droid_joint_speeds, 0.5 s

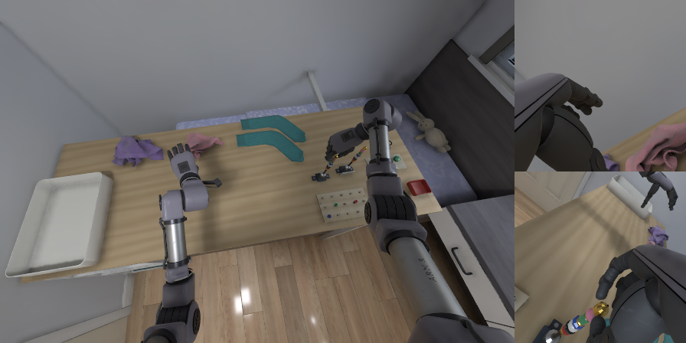R joints 45 21 54 52 -109 -97, 562 -362 995, 0 0 -100, -9 100 0, 10, tips 15 29 108, 22 64 110, 5 43 74, -11 40 66, -27 38 59. L joints 6 -2 104 151 43 -158, 606 209 1017, 52 24 -82, -80 -21 -57, 96, tips 15 12 123, 26 -105 124, 5 -106 125, -16 -106 122, -40 -102 103. Torso joints 581. Base. Camera 221 -7 1673, 43 -5 -90, -12 -99 0

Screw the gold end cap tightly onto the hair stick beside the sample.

[-0.01, 0.01, 0.02, 0.01, 0.01, 0.02, 0.95, 0.000, -0.001, 0.000, -0.001, -0.015, 0.000, 0.000, 0.000, 0.000, 0.000, 0.000, 0.000, 0.000, 0.000, 0.000, 0.00, 0.00, 0.00, 0.00, 0.00, 0.00, 0.00, 0.000, 0.000, 0.000, 0.000, 0.000, 0.000, 0.000, 0.000, 0.000, 0.000, 0.000, 0.000, 0.000, 0.000, 0.000, 0.000, 0.000, 0.000, 0.000]
